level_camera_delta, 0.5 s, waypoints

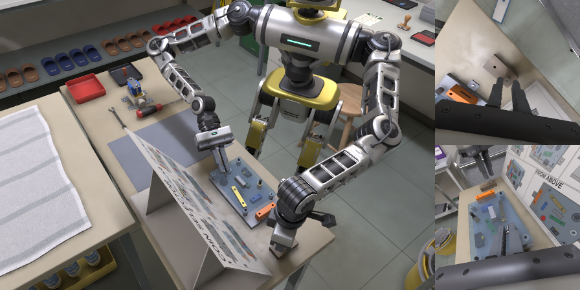R 19 751 615, 31 51 -81, -93 0 -36, 8. L 160 755 379, 0 100 0, -40 0 -92, 18. Base. Camera 803, 0 73 69, 100 0 0

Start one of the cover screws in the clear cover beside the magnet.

R501491502520480510492 L500500500 B500500500
